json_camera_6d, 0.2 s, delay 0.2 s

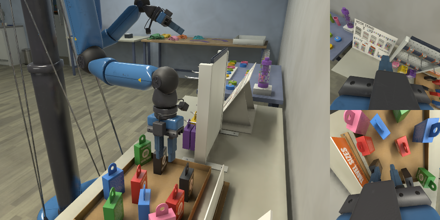R 2 134 738, 1 96 29, -87 -13 47, 30. L 76 -376 1190, 83 56 7, -13 31 -94, 0. Base. Camera 1301, 0 -93 -38
{"right": {"position": [0.002, 0.134, 0.738], "rotation": [-0.485, 0.254, -0.836, -0.874, -0.134, 0.467], "gripper": 0.030}, "left": {"position": [0.076, -0.376, 1.190], "rotation": [0.546, -0.772, -0.326, -0.126, 0.310, -0.942], "gripper": 0.000}, "base": [0.000, 0.000, 0.000]}

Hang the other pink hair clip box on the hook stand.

{"right": {"position": [-0.003, 0.166, 0.645], "rotation": [-0.833, 0.185, -0.521, -0.553, -0.293, 0.780], "gripper": 0.030}, "left": {"position": [0.076, -0.376, 1.190], "rotation": [0.546, -0.772, -0.326, -0.125, 0.310, -0.942], "gripper": 0.000}, "base": [0.000, 0.000, 0.000]}
